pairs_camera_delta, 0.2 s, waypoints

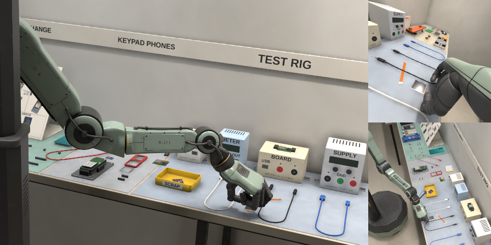R 194 250 1640, 4 83 55, 94 15 -31, 20, tips 22 28 129, 23 84 130, 8 52 89, -13 49 80. Camera 746, 7 -95 -30

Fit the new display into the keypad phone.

position x=-3 y=+10 z=+3 rotation rx=-8.4 ry=-1.8 rz=+2.5 grip=+1 thumb thumb_x=+0 thumb_y=+0 thumb_z=+0 index index_x=+0 index_y=+0 index_z=+0 middle middle_x=+0 middle_y=+0 middle_z=+0 ring ring_x=+0 ring_y=+0 ring_z=+0
